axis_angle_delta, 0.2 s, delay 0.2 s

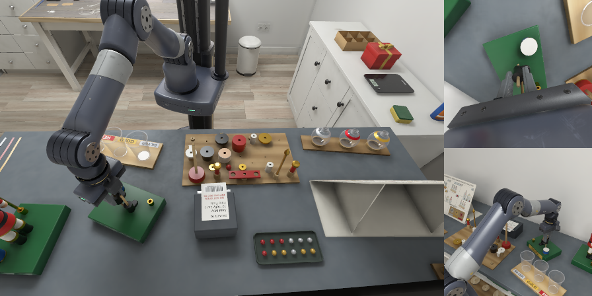R 663 44 99, 0 -1 -100, -99 11 0, 22. Base. Camera 839 378 667, -59 -13 -79, -25 97 3

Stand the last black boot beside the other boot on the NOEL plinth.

position: 0.0 0.0 -3.4; rotation: 0.12 -0.98 0.14 0.1; gripper: 0.0
